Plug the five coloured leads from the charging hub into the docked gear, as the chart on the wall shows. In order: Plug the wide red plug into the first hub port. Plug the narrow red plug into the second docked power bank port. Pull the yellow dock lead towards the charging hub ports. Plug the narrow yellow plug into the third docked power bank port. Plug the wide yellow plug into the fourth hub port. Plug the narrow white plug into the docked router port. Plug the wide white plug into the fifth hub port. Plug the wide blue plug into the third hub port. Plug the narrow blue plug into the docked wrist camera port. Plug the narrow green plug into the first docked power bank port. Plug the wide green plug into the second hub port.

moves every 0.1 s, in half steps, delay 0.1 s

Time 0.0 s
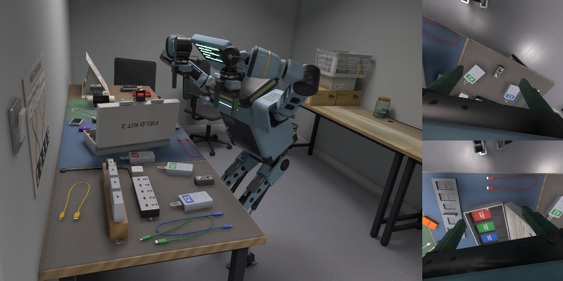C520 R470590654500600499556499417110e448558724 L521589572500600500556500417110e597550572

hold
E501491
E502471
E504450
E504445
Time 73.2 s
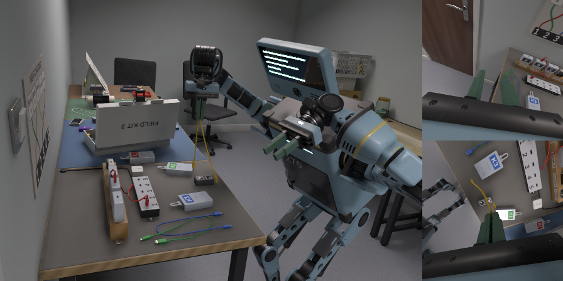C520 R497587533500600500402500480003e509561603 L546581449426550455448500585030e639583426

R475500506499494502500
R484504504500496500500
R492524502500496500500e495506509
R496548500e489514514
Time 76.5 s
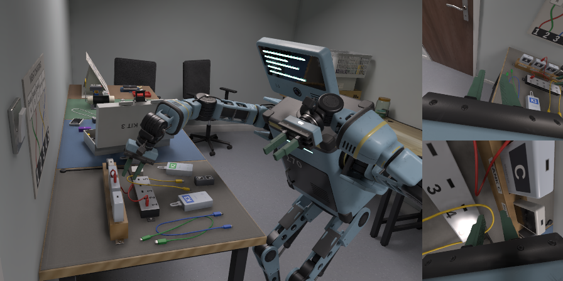C520 R439644521462592491411461478030e500591591 L546581449426550455448500585030e639583426

R529430506498500499500
R533430508494506491500 L502504508
R532450510491514480500 L502512520502500497500
R547460515488524469500 L500534547509502482500
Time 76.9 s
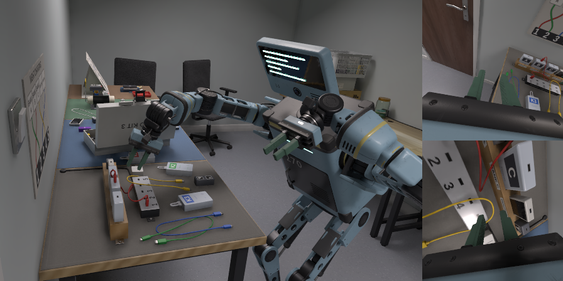C520 R444632522464593490409462480030e500585595 L546581450426550455448500585030e639583426

R570456519484530460500 L500556573515502464500
R588454525485534456500 L502562585520502456500
R596458527490536454500 L501560583522504452500
R600460523495536455500e500484539 L502556574523504451500e430480530
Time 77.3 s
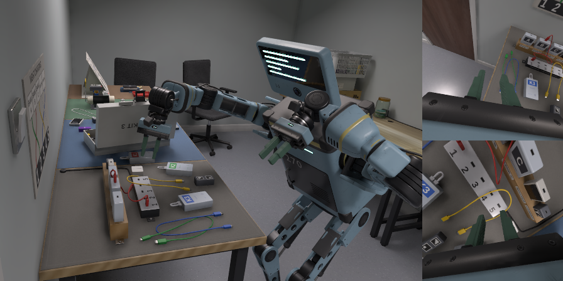C520 R458623526487598485401488503030e500581602 L546592464439569462450502586030e626580429

R604462521499536455500e501484538 L502554569523504451500e445470532
R604462521503536457500e501488533 L504548568522504452500e444476534
R605462519506538459500e503492530 L505544569523504451500e440486534
R605462517509538459500e503490525 L506544567525504452500e446486535
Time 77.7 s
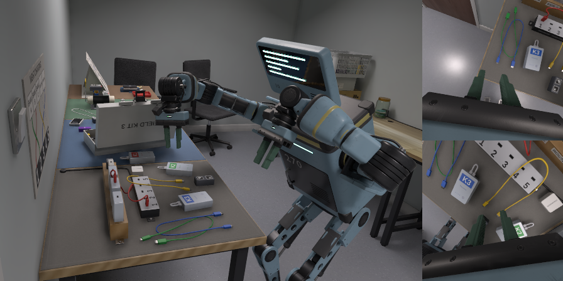C520 R480614532515597483407520530030e500578610 L547603479468592478454505588030e612575436

R604460514512536461500 L507542565524502453500e446496535
R607458513517536461500 L510540565524502453500e449500534
R609456512517536461500 L512540568525502454500e448506536
R609456512518534462500 L511538570524500456500e444522534
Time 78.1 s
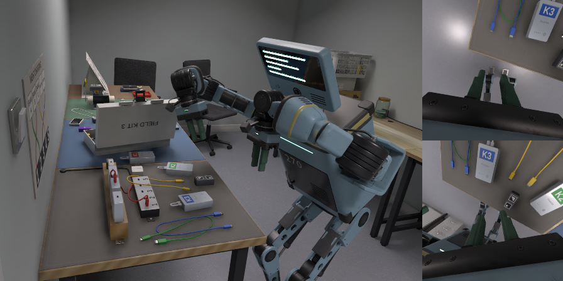C520 R503605535538591484428540556030e501576616 L548613494503600496457505590030e600573444

R608454511521534466500 L512540573524500456500e443538533
R603454508520530470500 L511542570524500461500
R594458510517524475500 L512538566520500467500
R573466507510514483500 L508530552513500478500
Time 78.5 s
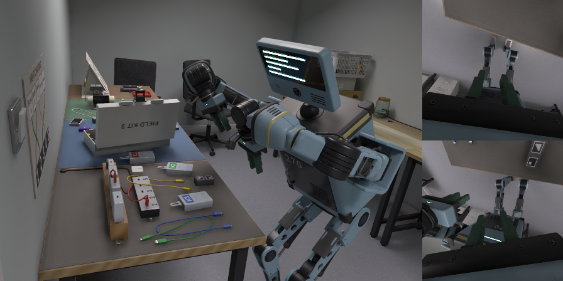C520 R526595538556582486455544577030e503572620 L551621510534593514459502591030e588580451

R546478505 L504520533508500486500
R524490503500502496500 L501512517504500493500
hold
hold
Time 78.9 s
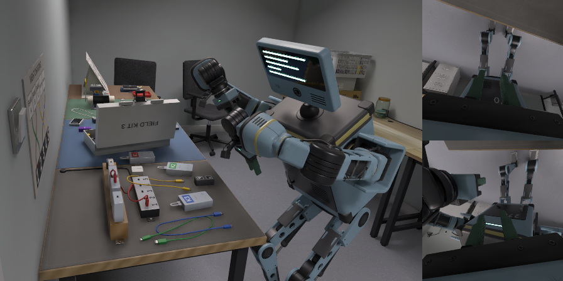C520 R537590540561578486464544582030e504570621 L552626518546587520459500591030e583585455

hold
B502498496
B506492484
R497500501 B512483467
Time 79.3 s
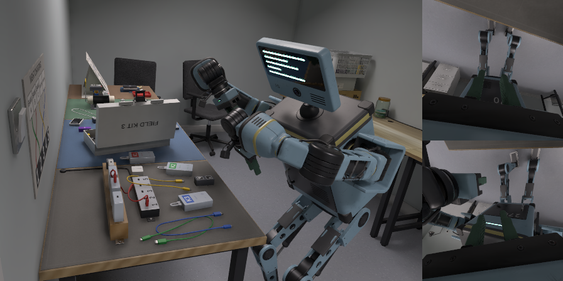C520 R537590541561578485465544583030e503570622 L551626519546587520460500591030e582586455

R494500503500500500500 B518476453
B520473448
B518475452
B513481464
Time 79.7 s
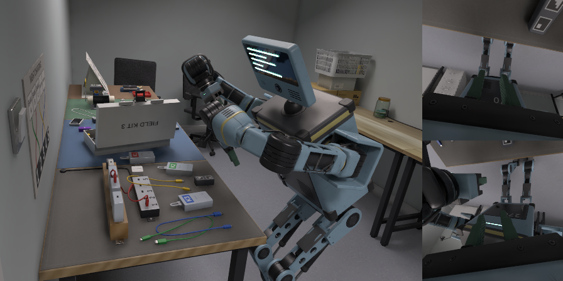C520 R521590559558578477476544587030e501570642 L532626536548587513473500596030e557586466

R507498499 B507491481
hold
hold
hold
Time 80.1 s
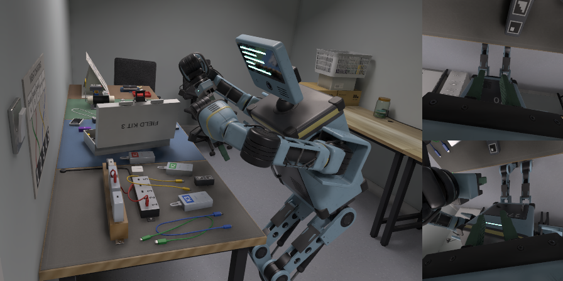C520 R517590566557578474481544588030e500570653 L526626542549587511478500597030e544585474

hold
hold
hold
hold
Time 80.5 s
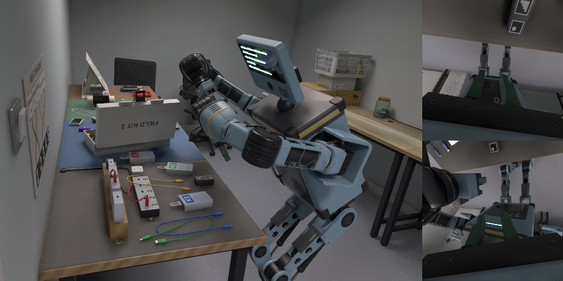C520 R517590566557578474481544588030e500570653 L527626542549587511478500597030e545586474

R470514489 L474510484497500497500
R440528478 L444522467495500490500e488504521
R425532473 L426526456492500482500e483488543
R423530472 L422522451488498481500e478480560
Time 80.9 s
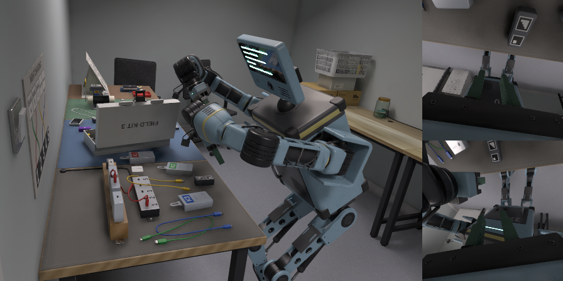C520 R509594563557578474481544588030e498572650 L519629537554584509478504597030e543586476

R427528474 L424520458489498483500e476488572
R431528473 L426520469493500489500e477498581
R431528473 L425526477498500499500e476506583
R429536474 L421538489505502515500e480522567
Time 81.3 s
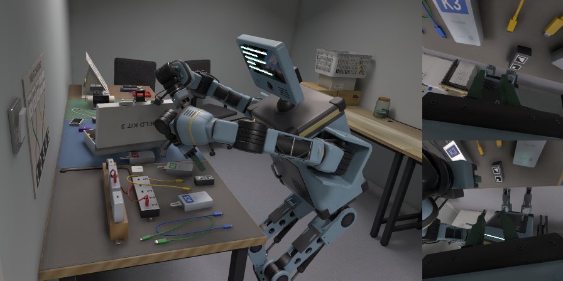C520 R492600557557578474481544588030e495575639 L502634529563578505477512597030e538584491

R435540474 L430548500513502524500
R456546482 L456556505513502522500
R476536489 L477546505508500518500
R491518497 L492524504
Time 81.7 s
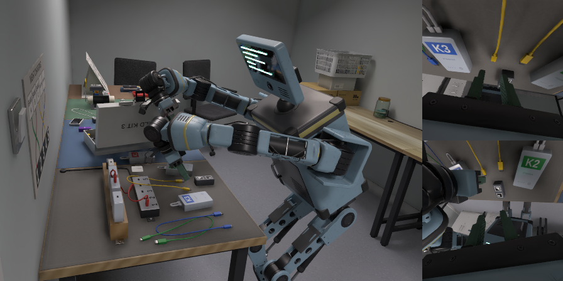C520 R480609552557578474481544588030e493580629 L490644528551585510478502597030e535590500

hold
R502500501 L499500502
hold
R500500500
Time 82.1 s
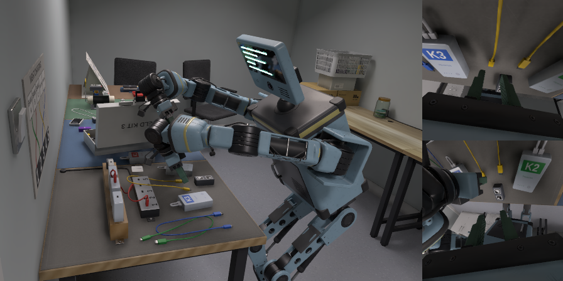C520 R480610552557578474481544588030e493581628 L489646529549587511477500597030e535590498

L503512499502500501500
L511538493
L515554493500498500500
L508546495500498500500
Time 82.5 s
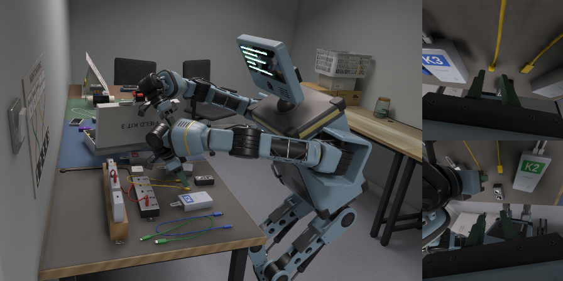C520 R480610552557578473481544588030e492581628 L491651528549587512477500597030e536591496

L501526498
L500510500
hold
hold
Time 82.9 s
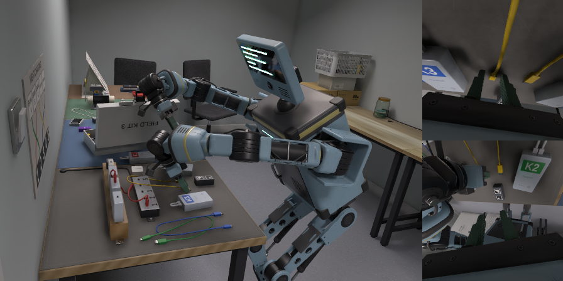C520 R480610552557578474481544588030e492581628 L492656527548587512476500597030e536594494

hold
L500506500500500500470
hold
hold
hold
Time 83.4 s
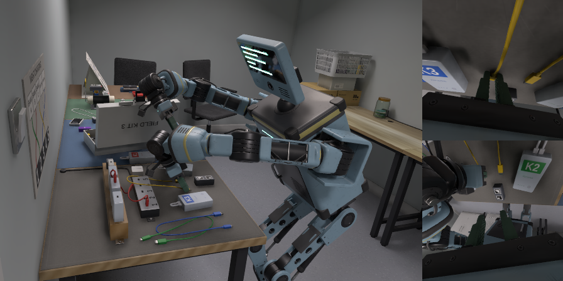C520 R480610552557578474481544588030e492581628 L491656527548587512476500597012e536594494

R498504499504500501500 L501504503503500499500
R497522490514502507500 L501492498506500500500
R496542482525504513500 L500478489510502502500
R496548475531504515500 L499468478511502500500
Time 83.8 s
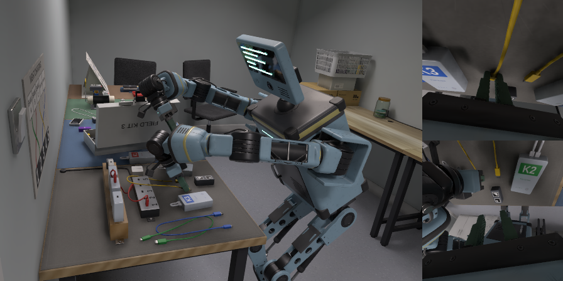C520 R479613551554582479480537591030e493581626 L491655527548586514477498597011e536594493

R496550475533504516500 L501468473513502500500
R497564480534504512500 L503470469515500501500
R504578484531502507500 L505472468516500504500
R510592491526500499500 L509478469516500504500
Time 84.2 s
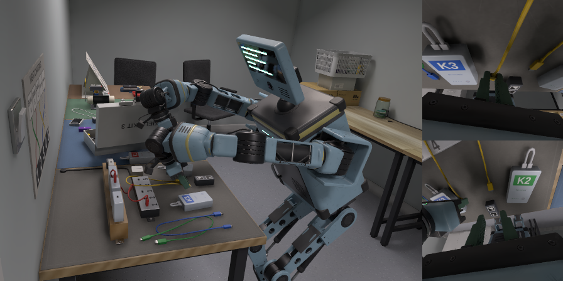C520 R479626546545589499480511597030e494581614 L492648521548585522478487597011e538591486

R510592495519498494500 L512484472515498505500
R510576497511498493500e501536473 L511484476513498505500
R505552498506498496500 L509484480509498503500
R503526499 L506490489506498502500
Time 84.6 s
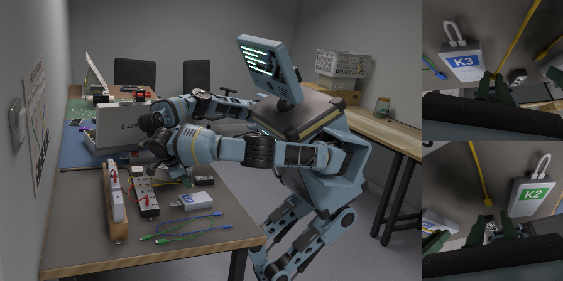C520 R481644545548587510479500598030e495590605 L494644515544584532477477595011e543589476

hold
L500500500
hold
R503504499
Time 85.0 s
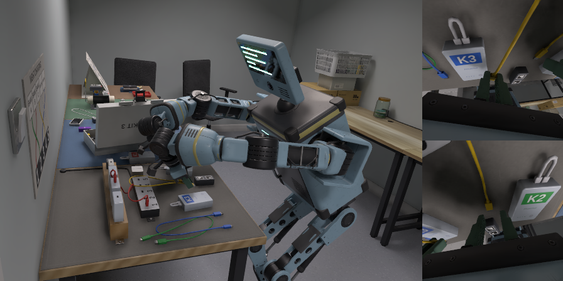C520 R481646545549587511479499598030e495592604 L495643514544584533477475594011e544589473

R511528498498508499500
R518552496499516497500
R514548497499514497500
R505532498
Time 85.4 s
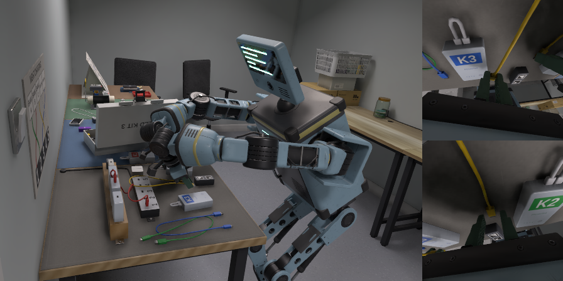C520 R484654544550586507486500599030e494594606 L495643514544584533477475594011e544589473

R500514500
hold
hold
hold
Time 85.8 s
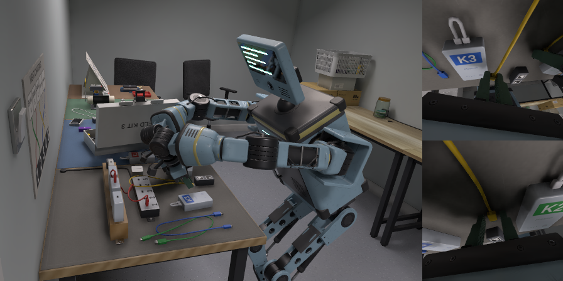C520 R484655544550586506488501599030e493596607 L495643514544584533477475594011e544589473

L500500500
hold
R500508500
R500508500499500502470
hold
R500508500500498500500
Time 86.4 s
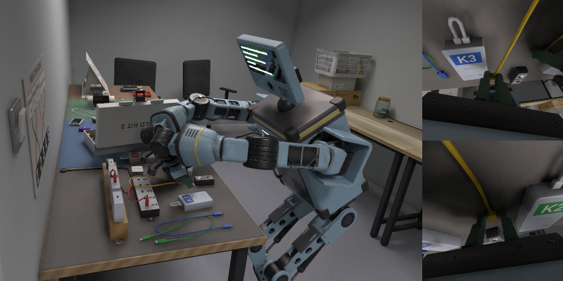C520 R484655544550586506488501599028e493596607 L495643514544584533477475594011e544589473

hold
R501506496 L499490497
R501504498 L498470499
R491484495498500506500 L496454499496498511500e513458494
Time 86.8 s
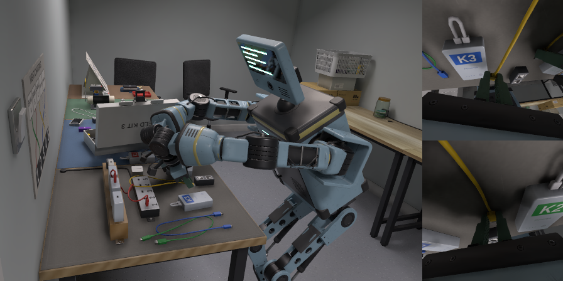C520 R484655544550586506487500599015e493596607 L495642514544584533477475594011e544589473

R476452491498500512500 L494448498486494527500
R462430486493496525500 L495450496481492540500
R459434477490494541500 L495460496479492546500
R461442473486494550500 L493468495479490546500
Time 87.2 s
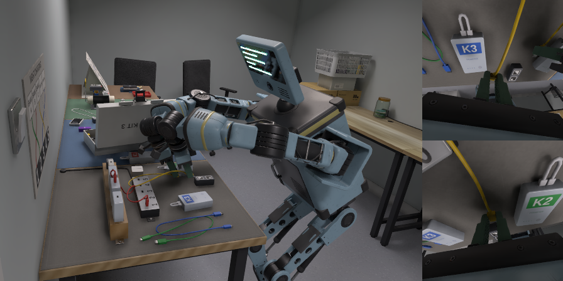C520 R479647542541591504486502599015e494590607 L494632513527593526478479595011e550577469

R463450478485492552500 L492472497479490546500
R470456489485492552500 L492476497480492544500
R477460498487492553500e514436543 L492478497481492542500e533476478
R483460511487492553500e517436553 L491478497480490544500e527496473
